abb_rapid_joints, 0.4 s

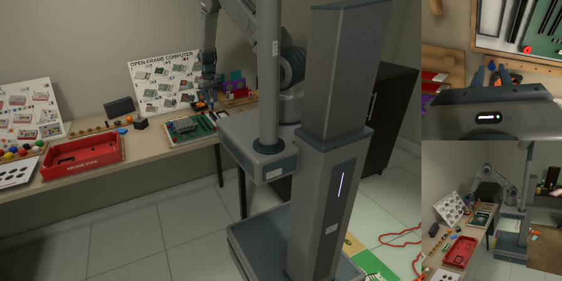R joints -21 42 -11 110 17 30 -16, 531 121 58, 0 0 -100, -23 97 0, 32. Torso joints 538. Base. Camera -582 492 544, 81 -25 -52, -35 -93 -11
MoveAbsJ [-20.7,41.7,-10.9,109.9,17.1,29.7,-15.9], vmax, fine, tool0;
g_MoveTo 32.2;
Set_torso [537.8];
Set_base [0.0,0.0,0.0];

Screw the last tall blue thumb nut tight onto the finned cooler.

MoveAbsJ [-20.5,42.8,-10.5,109.7,17.2,28.7,-15.9], vmax, fine, tool0;
g_MoveTo 0.2;
